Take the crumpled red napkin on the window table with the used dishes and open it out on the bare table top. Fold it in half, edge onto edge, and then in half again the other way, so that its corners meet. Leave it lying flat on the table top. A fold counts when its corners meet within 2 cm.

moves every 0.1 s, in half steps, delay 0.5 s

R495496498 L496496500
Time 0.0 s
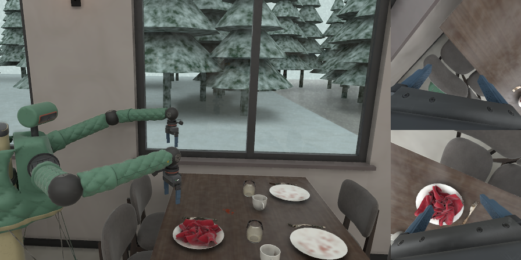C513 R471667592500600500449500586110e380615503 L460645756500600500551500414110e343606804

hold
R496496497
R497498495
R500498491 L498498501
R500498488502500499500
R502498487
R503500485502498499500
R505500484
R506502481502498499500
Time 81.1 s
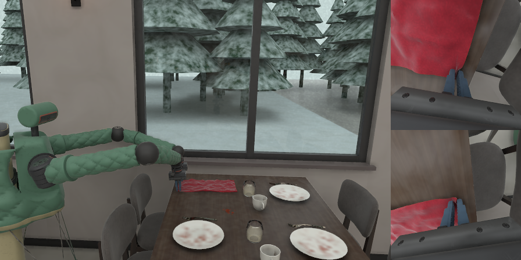C513 R474712715509600500401509503008e438610600 L476712755511599499401511504002e353636800

R502500499 L500496500
R500496500 L499492498
R500488500499500498495 L497486499
R498478501 L496476500
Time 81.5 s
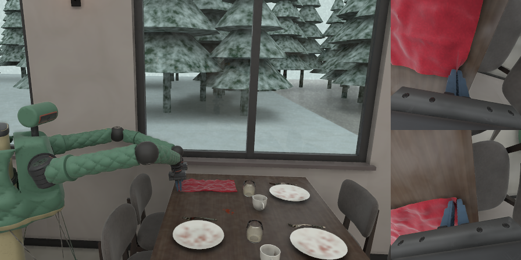C513 R475712715512599500401512503008e438610600 L477712755514599499401514504002e352636800

R498464501 L497464499
R500460500 L499462498
R500472500 L500474500
hold
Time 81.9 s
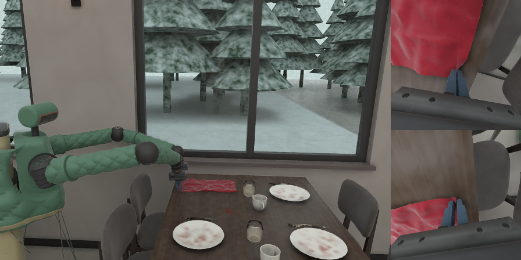C513 R475711714512599499401512503007e438610600 L477711754514599499401514504002e352635801

L498498501
hold
hold
hold
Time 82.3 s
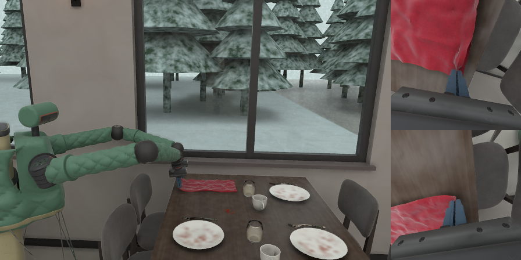C513 R476705714513599499401513503002e437607599 L477705754514599499401514504002e352633801

hold
hold
R491506500501500502500e505512518 L494506501501500506500
R485512501501500506500 L492516502501500511500
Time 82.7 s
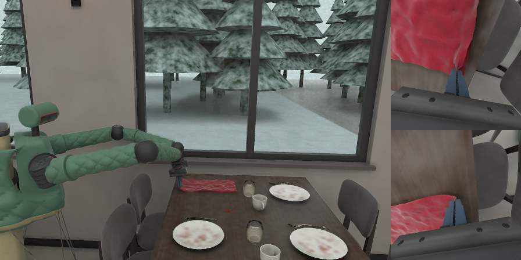C513 R476705714513599499401513503002e437608599 L477705754514599499401514504002e352633801

R483514502 L492520502501500513500
R485512501 L492516502501500513532e526518465
R489506501 L493506499500500512500
R493500499 L493494499500500509500
L492492502500500504500
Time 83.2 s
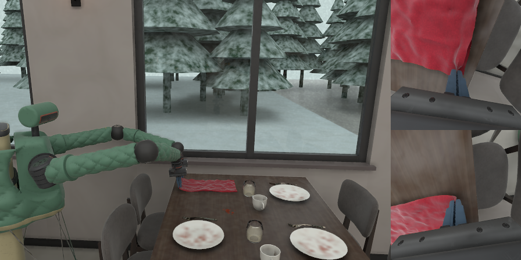C513 R475706714512599500401512503002e437608599 L477706754511599500401511504002e353634799

hold
L494500501
L496502500
L498508501
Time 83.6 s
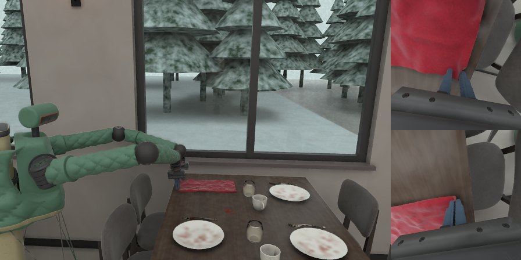C513 R473709715510599500401510503002e437609599 L476710755502600500400502504034e355634796

L498510501
L497510499
L497506499
hold
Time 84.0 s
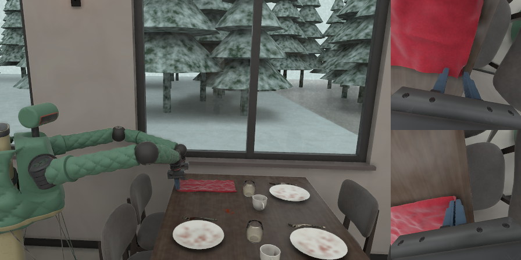C513 R472709715510599500401510503002e437610599 L475710755500600500400500504034e355635796

hold
hold
L496494500
L496486500500500500490
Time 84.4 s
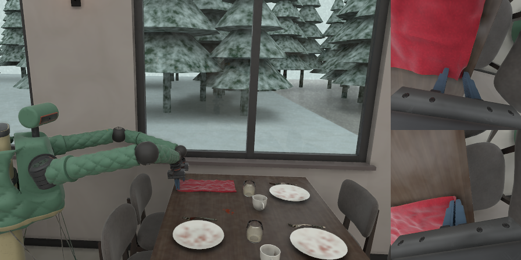C513 R472709715510599500401510503002e437609599 L475712755501600500400501504034e356636796

L492486502
L489492501
L489498501
L493502499
L496506500
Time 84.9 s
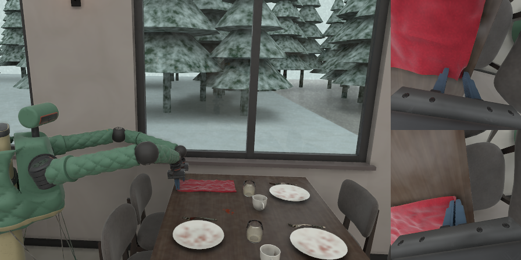C513 R472710715510599500401510503002e437610599 L475711755501600500400501504034e355636796

L497508499
L498506501
L498502501500500500490
hold
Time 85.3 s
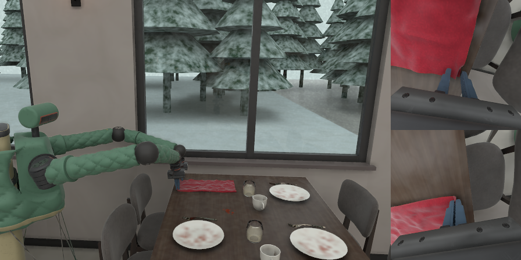C513 R472709715510599500401510503002e437610599 L474711755501600500400501504024e354635797

hold
L496502500
L496502500499500503493
L496502500499500503493
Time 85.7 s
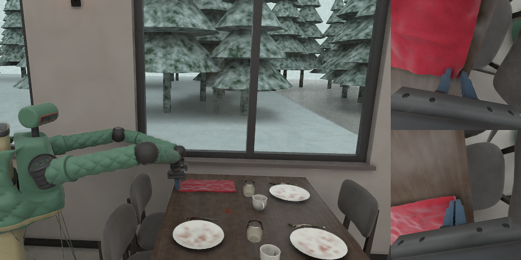C513 R472709715510599500401510503002e437610599 L474712755501600500400501504021e355636797

L496502500500500500500
hold
hold
hold
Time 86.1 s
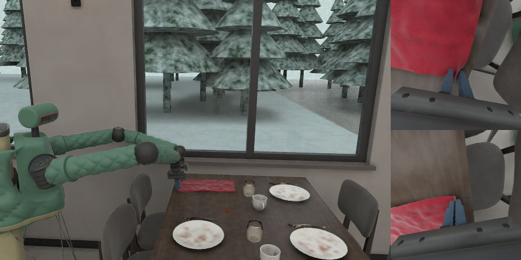C513 R472709715510599500401510503002e437610599 L474712755500600500400500504005e355636797

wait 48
L497498499
L497492499
R494490501500500504500 L496484500500500500495
R489482501499500507500 L496476502
R484474500500500509500 L498466501e510496485
R482470501500500509500 L497462499e512494484
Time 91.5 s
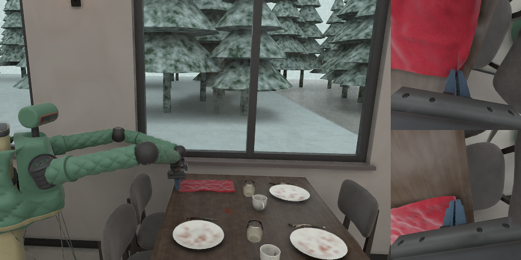C513 R472709715510599500401510503002e437610599 L474712755500600500400500504005e355636797

R487478501 L497472499e512502484
Le512510484
hold
hold
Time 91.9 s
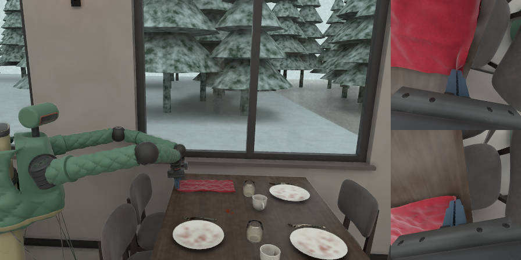C513 R471707715506600500400506503002e437609598 L474708755500600500400500504002e354634797

L496496500
hold
hold
hold
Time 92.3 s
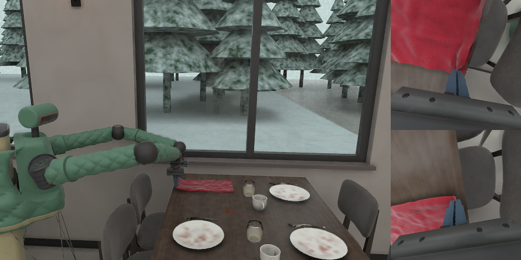C513 R469704715503600500400503503002e437609598 L474705755500600500400500504002e354632797

Le514510483
Le516480475
L497496499e518456467
Le519444460
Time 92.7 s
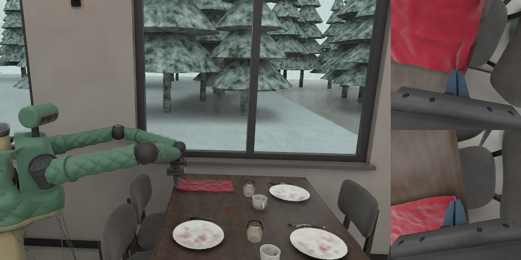C513 R469704715503600500400503503002e437609598 L473705755500600500400500504002e354632797

Le520450457
Le521452452
L498496501e522458449
Le522460445
Le524466444
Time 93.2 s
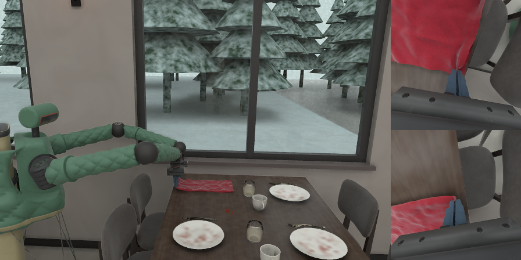C513 R469704715503600500400503503002e437609598 L473705755500600500400500504002e355620793

Le523472442
Le525478441
Le524480436
Le524486439
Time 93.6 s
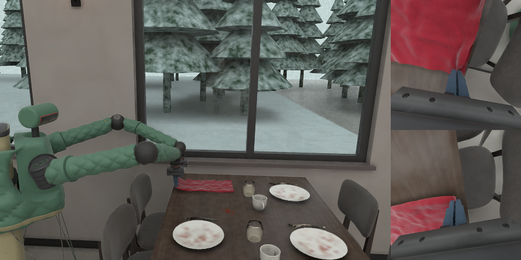C513 R469704715503600500400503503002e437609598 L473705755500600500400500503002e356609787

Le522502453
hold
hold
L497496504
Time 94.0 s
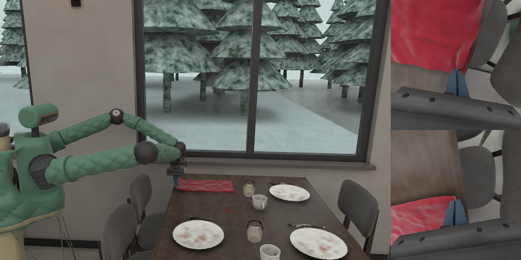C513 R469704715503600500400503503002e437609598 L474705755500600500400500503002e358595773

hold
hold
R493498499499500498500 L492500502499500494500
R488500502499502494500 L489502504499500487500e496512525
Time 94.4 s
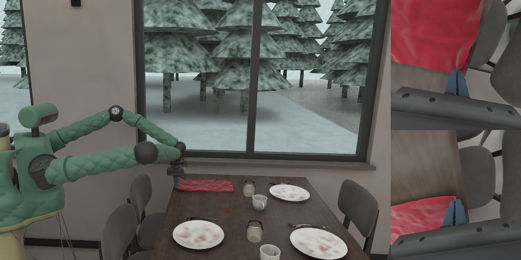C513 R469704715503600500400503503002e437609598 L474705755500600500400500503002e359591767

R481502503500502491500 L481504506500500479500e483506544
R476504502499500489500 L477506504499500473500e475502550
R473510501499500489500 L473508501499500469500e470500553
R473508501500500488500 L473506501499500469500e471500550
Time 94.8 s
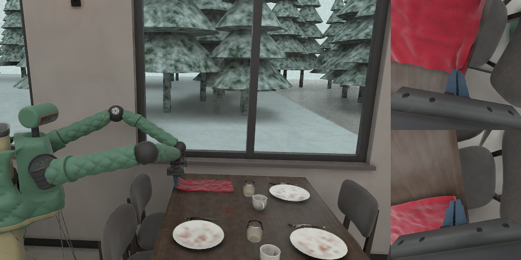C513 R469704715503600500400503503002e437609598 L474705755501600500400501503002e359591768

R473508501500500488500 L473506501498500467500e474500544
R476506502500500488500 L477506499499500469500e481500531
R479506500499500489500 L479504500498500476500e490504519
R487504501 L485502501499500485500e499508510
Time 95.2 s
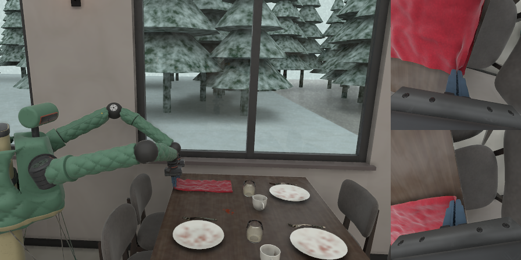C513 R466706715509600499400509504002e437607599 L470707756514599500401514503002e353587776

R491500500 L491500500501500493500e507518508
R496498500499500498500 Le508520507
hold
hold
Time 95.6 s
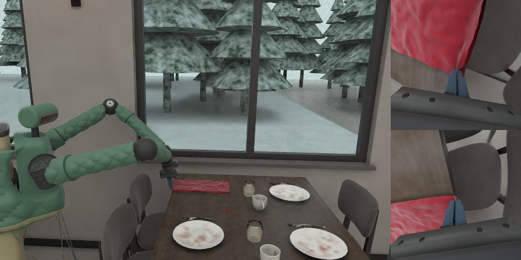C513 R461708716518598499402519504002e436605600 L465709756539592498408539503002e344580784

hold
hold
hold
hold
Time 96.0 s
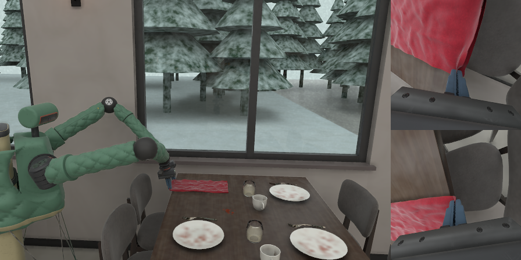C513 R459709716521598499402521504002e436604600 L464709756543590498410544503002e344579784

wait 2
L498496501501500497540
L496494502500500488540e506514506
L496492500498500480540e503504501
L496492500500500479531e502506504
L495494498500500479500e501518515
R498498501 L496494500499500482500e498526529
L491502500498500483500
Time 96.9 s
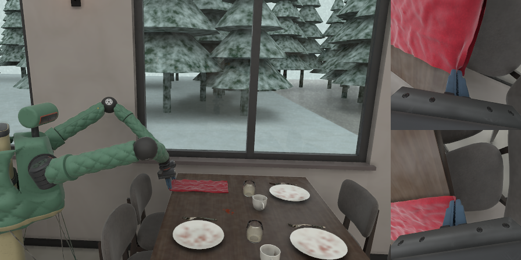C513 R459709716521598499402521504002e436604600 L464709756545589499411545503014e343578783

L491510500499502482500e490562569
L493516499500502484500e494574567
L498518501500500491500e503562542
L499518498e510550522
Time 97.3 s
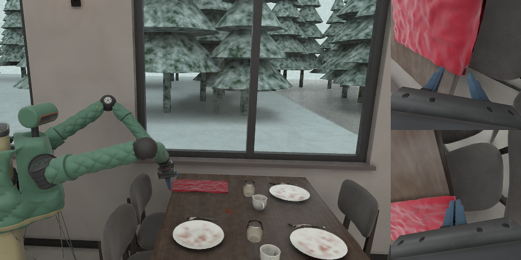C513 R459709715521598499402521504002e436605600 L463708756557582498418558503056e341576785

L501512497e512540514
L499506498
hold
hold
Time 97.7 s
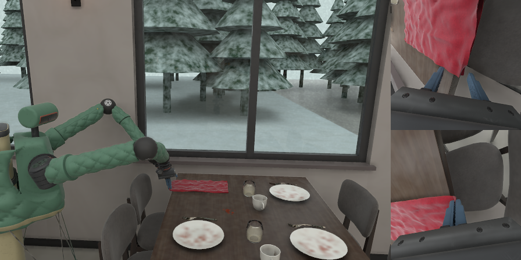C513 R459709716521598498402521504002e436605600 L462711756566575497425566503056e338588799

L496498500499500498480
hold
L498498501
hold
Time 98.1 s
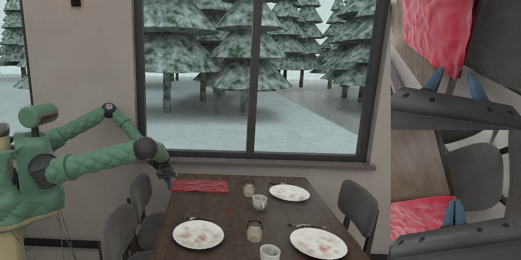C513 R459709716521598499402521504002e436604600 L463714756567575497425567503056e338592802

hold
L496498500500500500484
Le511512494
L496496502500500500490e509518500
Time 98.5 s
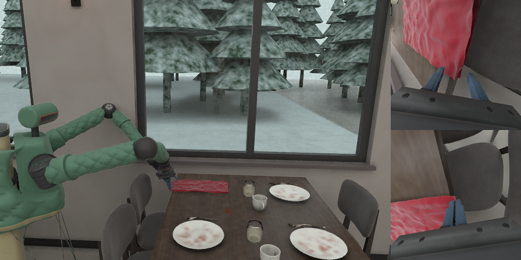C513 R459709716521598499402521504002e436605600 L463714756567574497426567502042e337593803

L498494501500500500490e506518503
L498490501500500500495e508518502
L499490498500500500495e506520506
L497490499500500500495e506522506
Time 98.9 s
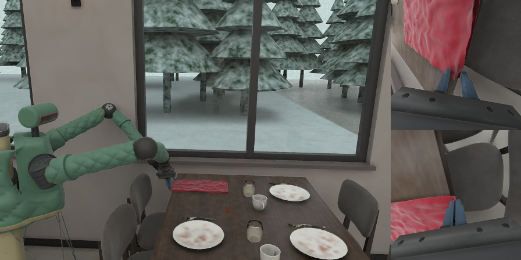C513 R459709716521598499402521504002e436605600 L463714756567574497426567503020e337593803

hold
hold
L497500506
R497496504 L496500505
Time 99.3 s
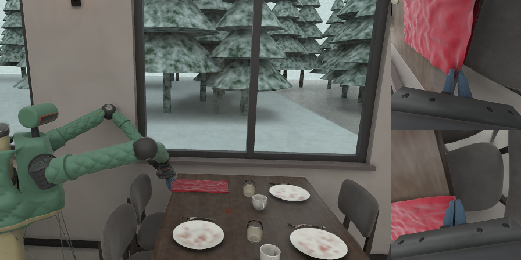C513 R459709716521598499402521504002e436605600 L463713756567574497426567503005e336595806

hold
hold
hold
R498492501501500502500 L496492505500500512500e522486470
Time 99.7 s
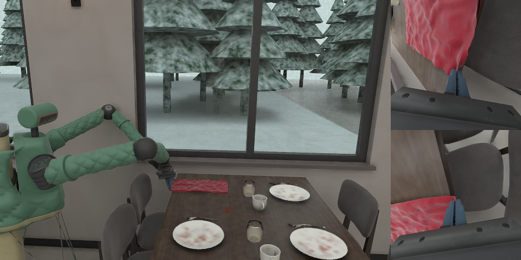C513 R460709715520598499402521504002e436605601 L463712755567574497426567503003e335596807

R498486501 L497484506501500522500e526470456
R499478498502500504500 L501468497502500529500e523484467
R502462495501500506500 L501452493502500533500e513526502
R505444493500500509500 L502434492501500538500e509550520
R507424496500500512500 L503420496500500541500
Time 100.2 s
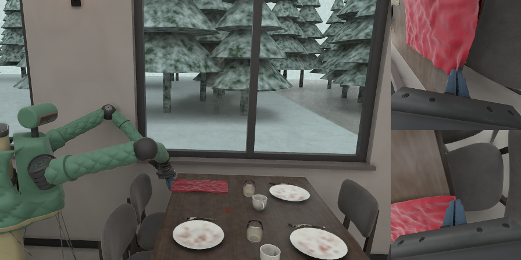C513 R459709715520598499402520504002e436605601 L463712756566575497425566503003e336595806

R507410501500500512500e495484498 L504412500501500538500
R506404503501500513500e494482506 L503404501501500538500
R506400503501500513500e494484506 L503400501501500538500
R509400500499500514500e495486507 L504400500501500538500
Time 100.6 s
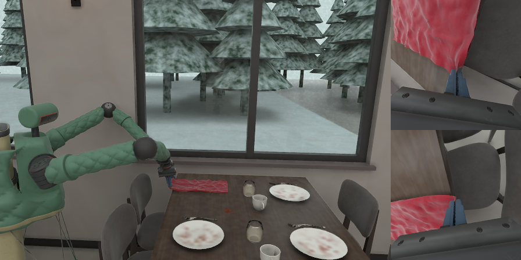C513 R460703716516599499401516504002e435603598 L464704756548588499412548503003e337594804

R509404500500500512500e497486511 L504404500500500534500
R505416502499500507500e497486511 L503414501502500520500
R501430502e496486514 L501430502
R498448501e498492513 L497450504
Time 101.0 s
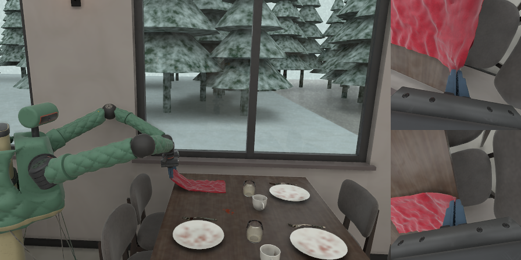C513 R462684716507600500400507504002e433597595 L465685756520598499402520504003e341593798

R498468501e501498515 L496468502500500500500
R500486500 L500484500
hold
hold
